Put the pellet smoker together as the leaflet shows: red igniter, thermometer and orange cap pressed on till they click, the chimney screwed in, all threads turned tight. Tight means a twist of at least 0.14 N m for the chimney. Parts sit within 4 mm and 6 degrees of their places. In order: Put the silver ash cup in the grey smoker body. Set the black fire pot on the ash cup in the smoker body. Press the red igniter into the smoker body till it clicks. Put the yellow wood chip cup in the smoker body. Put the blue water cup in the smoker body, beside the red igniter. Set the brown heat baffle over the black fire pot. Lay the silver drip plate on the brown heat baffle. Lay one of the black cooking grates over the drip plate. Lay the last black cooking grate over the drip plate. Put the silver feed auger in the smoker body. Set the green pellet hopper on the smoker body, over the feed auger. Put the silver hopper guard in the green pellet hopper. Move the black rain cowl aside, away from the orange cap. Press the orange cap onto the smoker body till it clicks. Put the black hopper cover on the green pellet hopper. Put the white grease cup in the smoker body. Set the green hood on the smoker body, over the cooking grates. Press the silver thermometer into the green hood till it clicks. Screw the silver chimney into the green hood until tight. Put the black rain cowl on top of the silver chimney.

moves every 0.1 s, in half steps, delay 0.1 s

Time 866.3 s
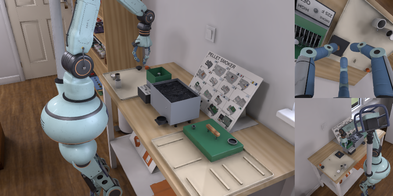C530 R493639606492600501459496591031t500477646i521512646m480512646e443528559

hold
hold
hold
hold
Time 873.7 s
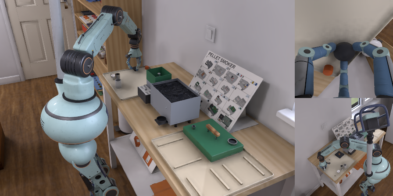C530 R479687690500600500456500590040t500473646i524514646m475515646e452579620

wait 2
Rt500506498i492495497m508495497
Rt500501500i499500500m501500500
Rt500498500i502501500m498501500
Rt500496500i504502500m497502500
R500502500t500489500i508504500m492505500
Rt500489500i508504500m491505500
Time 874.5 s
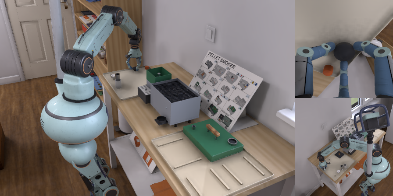C530 R478687690500600500456500590049t500468647i528517646m471517646e452579620

Rt500493500i505503500m495503500
hold
Rm501499500
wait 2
R500478500
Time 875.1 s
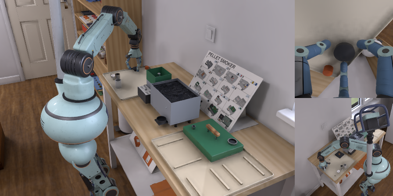C530 R479687690500600500456500590061t500461647i533519646m466519646e452579620

R502458502500498500500
R515450506501486496500
R530454511503472491500t500506500i495497500m504497500
R544460519504464487500t500512500i490494500m510494500
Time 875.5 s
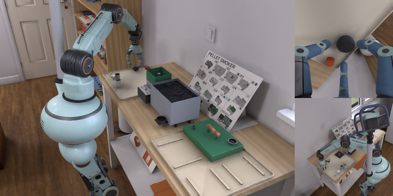C530 R482678691503600502447500585060t500462647i533519646m467519646e452574618

R550472522503460483500t500512500i490494500
R552480522503458483500t500503499i496497499m504498499
R552484522503458483500t500512496i485491494m515491494
R548486521502468486500t500504499i496497499m504498499
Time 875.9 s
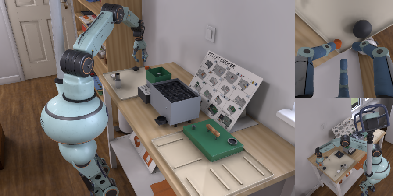C530 R492673696512599506426505567040t500472646i524514646m475514646e453575618

R537490516500478490500t500513496i485492494m514492495
R520494509t500496502i505503503m495503503
R507498503500496498500m495503503
hold
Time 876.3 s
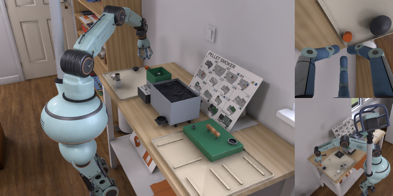C530 R499671699517598508418509556028t500477645i518511645m481511645e455578619

hold
R500526502502500500500
R500552502
R500566502
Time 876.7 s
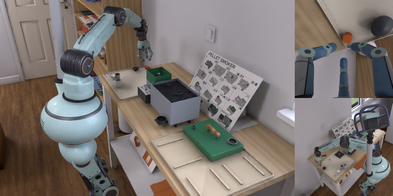C530 R499675699517598509418509556035t500474646i522513646m478513646e456579619

R500564502
R500554500
R500538500
R500520500
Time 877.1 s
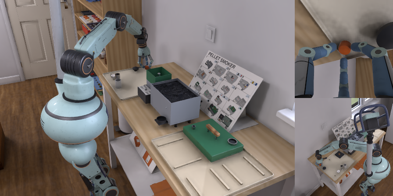C530 R499687699517598509418509556035t500474646i522513646m478513646e457586621

R500506500
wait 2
Rt500504500i496498500m504498500
hold
Rm504498500
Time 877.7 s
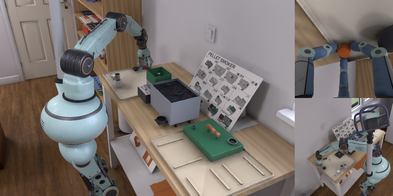C530 R499689699517598509418510556034t500475646i522513646m478513646e457588622

Rt500504500i496498500m504498500
Ri496498500m504498500
Rt500499500i499500500m501500500
Rt500507497i490494495m510494495
Rt500515493i480488488m520488488
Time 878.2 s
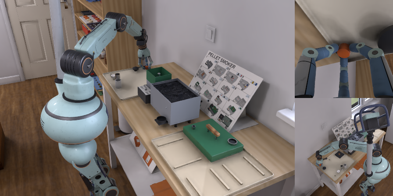C530 R499689699517598509418509556026t500479646i518511647m482510647e457588622

Rt500521490i474485483m526485483
Rt500520490i476486484
R500492500m524486484
R500478500
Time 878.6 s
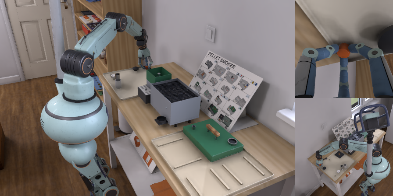C530 R499689699517598509418509556022t500480646i516510646m484509646e457588622

R500460486
R497444460
R499438429500502500500
R499444405
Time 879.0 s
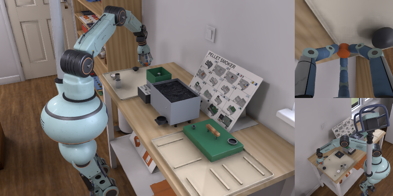C530 R498679693517598509418509556022t500480646i516510646m484509646e456579618

R498448391
R497452385
R497454383
R497456383498502500500
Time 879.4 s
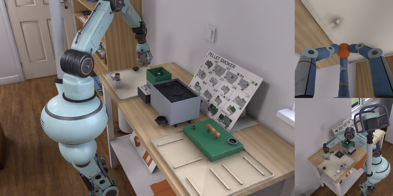C530 R498668670517598510418509557022t500480646i516510646m484509646e455556603

R497456383
R499456381i477485485m523486485
R499456383
R497456385
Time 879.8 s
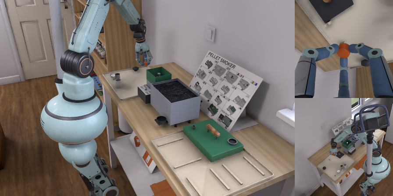C530 R497658644518598510419509557022t500480646i516510646m484509646e451540585

R497456385
R497456385498502500500
R499456383
R499456383
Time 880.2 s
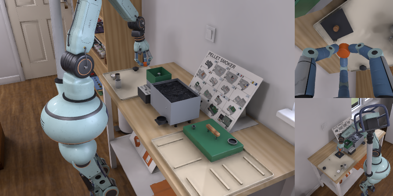C530 R497647616518598510419509558022t500480646i516510646m484509646e441528562

R497456383
R497458381496502501500
R499478383
R500508387
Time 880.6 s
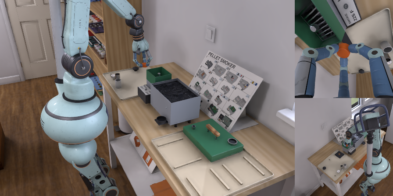C530 R496640590518598510419509559022t500480646i516510646m484509646e428523547

R502544411
R502580453
R504590485
R501578496
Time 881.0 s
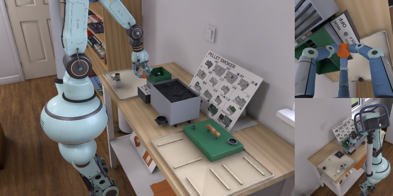C530 R496654578517598509419509558022t500480646i516510646m484509646e435524549

R500550498t500520489i478485485
R500520500
hold
hold
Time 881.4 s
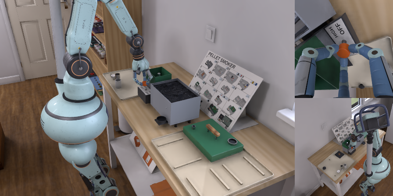C530 R496660578517598509419509559022t500480646i517510646m484509646e441526552

R506514501498500500500
R510526500
R508526501498502500500
R504520501
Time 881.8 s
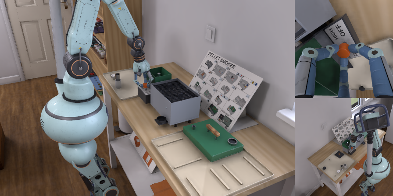C530 R497664578517598507420510559022t500480646i517510646m484509646e446528554

R500518500
R500516500
R500510498i478484485m522485485
R500504498
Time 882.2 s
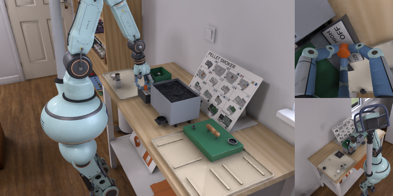C530 R498667578517598507420510559022t500480646i517510646m484509646e449529556

hold
hold
R500506498
R500510498
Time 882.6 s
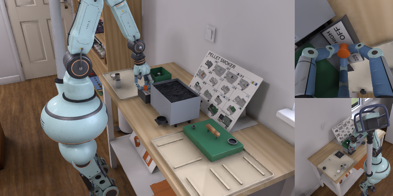C530 R498668578517598507420510559022t500480646i516510646m484509646e449529556

R500514498
R500516498
R500514498t500519491i476486485m524486485
R500512498
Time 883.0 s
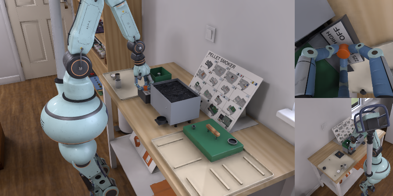C530 R497668578518598507420510559022t500480645i516510645m483509645e450529556

R500506498
R500500498
R500494498
R500490498
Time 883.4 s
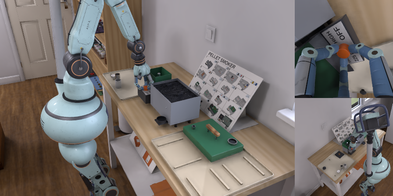C530 R497668578517598507420510559022t500480645i516510646m483509646e449529556

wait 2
R500496498
R500498498t500514493i481489489m519489489
R500498498t500505498i493496497m507496497
Rt500499500i501500500m499500500
Rt500497500i503501500m497501500
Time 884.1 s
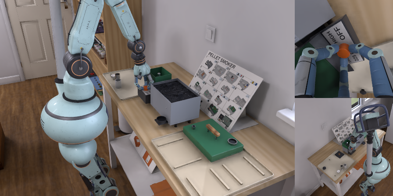C530 R498668578517598507420510559023t500480646i516511646m483510646e449529556

Rt500495500i504502500m496502500
Rt500494500i506503500m495503500
Ri505502500m495503500
Rm497502500
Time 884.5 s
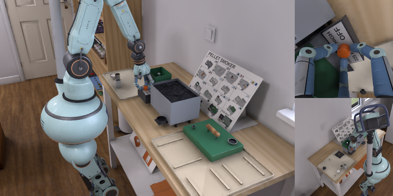C530 R497667578517598507420510559032t500475646i520512646m479512646e449529556

hold
hold
R498478500
R498452500
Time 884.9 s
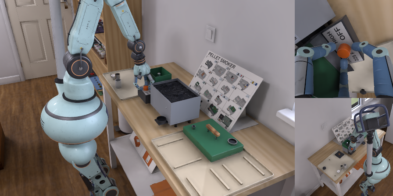C530 R497666578517598507420510559039t500473646i524514646m476514646e447528555

R498424500
R500408500
R501398506501506504500
R505400519501512506500t500499500
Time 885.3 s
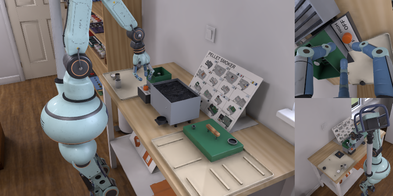C530 R497649578517598507420510560039t500473646i524514646m476514646e435524549

R518424550499516508500t500503499i495497498m505497498
R530454582500520510500t500499500i500500501m500499500
R535486602500524510500t500504499i494497498m506496498
R536510606500524510500t500509497i489494495m511493495
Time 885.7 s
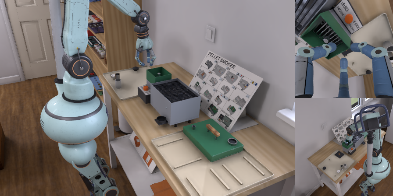C530 R503635594512599504430505572035t500473646i522513646m478512646e435524551

R535528602500526510500t500512496i485492493m515492494
R534540598501526508500t500497502i505503502m495503502
R531556592501524508500
R527570581499524508500
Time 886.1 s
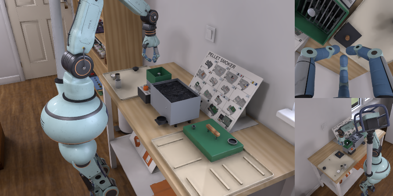C530 R509644615505600501445502583027t500477646i518511645m482510645e451532567

R519586554499522506500
R511596531501520506500
R504586510501514504500
R502566500500510502500
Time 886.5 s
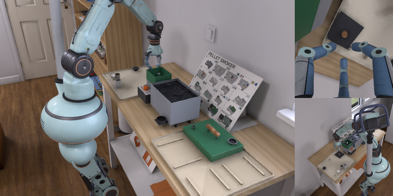C530 R512660623501600499456501590037t500473647i523514646m477513646e461540577

R500536500
R500512500
hold
hold
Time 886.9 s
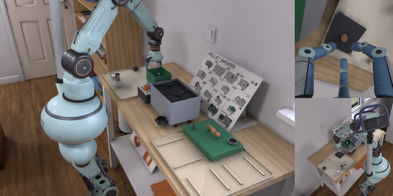C530 R512667623500600499459501591037t500473647i523514646m477513646e465545580

R500522500
R498546500
R498564502
R500570502
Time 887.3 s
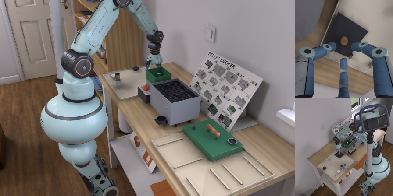C530 R512675623500600499459501591037t500473647i523514646m477513646e468548583

R500568500
R500556500502500500500
R500532500
hold
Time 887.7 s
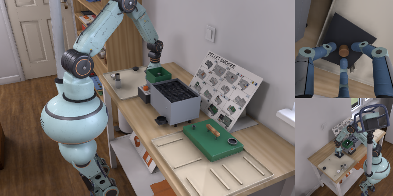C530 R512687623500600500459500591037t500473647i523514646m477513646e472554586

hold
Rt500505500i497498500m504498500
hold
Rt500505500i496498500
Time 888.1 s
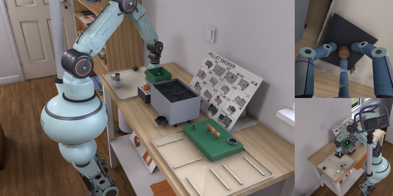C530 R512687623500600500459500591032t500477647i521513646m479512646e473555587

Rt500505500i496498500m504498500
Rt500505500i496498500
Rt500505500i496497500m504498500
Rt500505500i496497500m504498500
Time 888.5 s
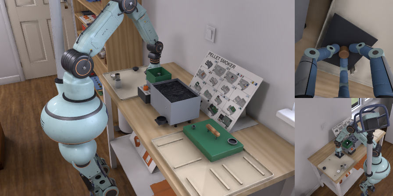C530 R512687623500600500459500591023t500482647i517511646m482510646e472555587

Rt500501500i496497500m504498500
Ri496498500m501499500
Rt500505498i495497498m505497498
Rt500514494i486492492m515491492
Rt500521488i477487484m524487484
R500496500t500522487i475486482m525485482
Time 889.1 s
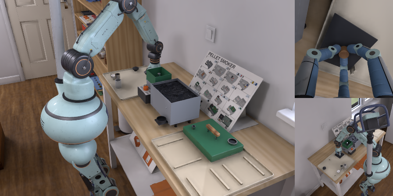C530 R512687623500600500459500591016t500485646i514508646m485509646e472555587

R500480500t500521488
R500458500
R498434500
R498412500
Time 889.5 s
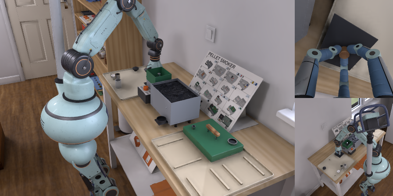C530 R512681623500600500459500591015t500486646i513508646m486509646e471552585

R500398498
R500388498500504502500
R500390498500524502500
R500400498498548502500
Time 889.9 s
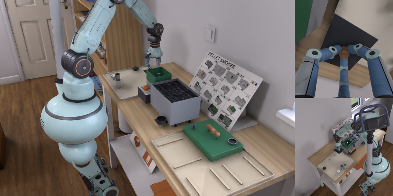C530 R512658623500600501462499593015t500486646i513508646m486509646e462542578

R503412493498562502500
R504424485498566502500
R509442470500564500500
R513454455500564500500
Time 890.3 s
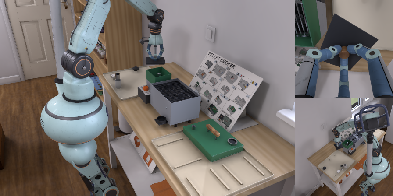C530 R513639619500600500513500599015t500486646i513508646m486509646e454534569

R515472443498564502500
R518484436498564502500
R520494434498564500500
R519500432498564500500
